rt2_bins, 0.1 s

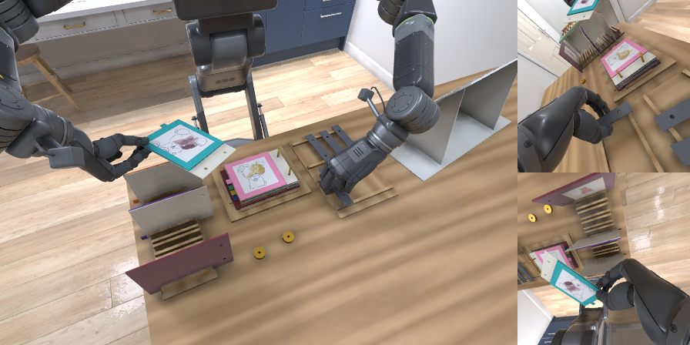R 468 -269 190, -62 71 -35, 23 -26 -94, 0, tips 18 41 124, 25 55 127, 7 54 125, -10 43 56, -21 38 54. L 568 117 36, 0 -2 -100, -12 99 -2, 19, tips 15 -29 125, 23 -63 125, 6 -64 125, -9 -41 58, -20 -38 54. Base. Camera 870 -165 556, -59 18 -79, 30 96 0

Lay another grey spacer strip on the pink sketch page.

0 128 128 128 128 128 128 255 128 128 128 128 128 128 128 128 128 128 128 128 128 128 128 122 124 136 128 128 128 242 128 128 128 128 128 128 128 128 128 128 128 128 128 128 128 128 128 128
